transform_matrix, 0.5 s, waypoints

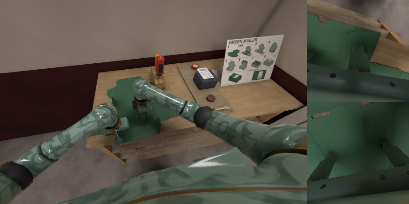R 457 -31 16, 0 13 -99, -100 1 0, 100. L 357 78 20, 0 -12 -99, 1 99 -12, 0. Base. Head -15 53. Camera 115 -20 572, 58 -15 -80, -26 -97 0
right matrix: -0.007 -1.000 0.001 0.457 -0.992 0.007 0.129 -0.031 -0.129 0.000 -0.992 0.016; gripper: 0.100
left matrix: -1.000 0.015 0.003 0.357 0.014 0.993 -0.118 0.078 -0.005 -0.118 -0.993 0.020; gripper: 0.000
base: 0.000 0.000 0.000
head: -0.261 0.925

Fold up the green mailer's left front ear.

right matrix: -0.005 -1.000 -0.004 0.457 -0.991 0.005 0.134 -0.030 -0.134 0.004 -0.991 0.016
left matrix: -0.952 0.307 -0.004 0.363 0.307 0.951 -0.029 0.107 -0.005 -0.029 -1.000 0.081; gripper: 0.019
head: -0.260 0.926
